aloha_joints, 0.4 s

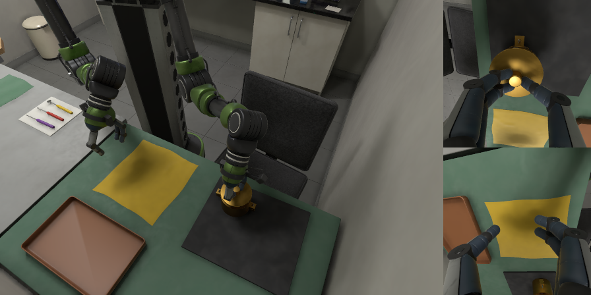R joints -50 14 108 -44 -100 -125, 447 83 138, 9 -4 -99, -93 36 -10, 58, tips 0 -38 145, 12 37 147, -12 37 147. L joints 37 20 95 28 -91 131, 529 501 99, -6 4 -100, 95 -31 -7, 9, tips 0 13 143, 12 -16 146, -12 -10 144. Torso joints 619. Base. Camera 914 519 779, -62 -10 -78, -15 99 0
[0.639, 0.343, 1.653, 0.497, -1.581, 2.285, 0.07, 0.000, 0.013, 0.143, 0.012, -0.016, 0.146, -0.012, -0.010, 0.144, -0.879, 0.238, 1.887, -0.765, -1.746, -2.179, 0.46, 0.000, -0.038, 0.145, 0.012, 0.037, 0.147, -0.012, 0.037, 0.147, 0.619, 0.000, 0.000, 0.000]

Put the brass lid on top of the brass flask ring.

[0.648, 0.340, 1.646, 0.522, -1.567, 2.279, 0.00, 0.000, -0.010, 0.131, 0.012, 0.009, 0.135, -0.012, 0.005, 0.137, -0.879, 0.238, 1.887, -0.765, -1.746, -2.179, 0.46, 0.000, -0.038, 0.145, 0.012, 0.037, 0.147, -0.012, 0.037, 0.147, 0.620, 0.000, 0.000, 0.000]
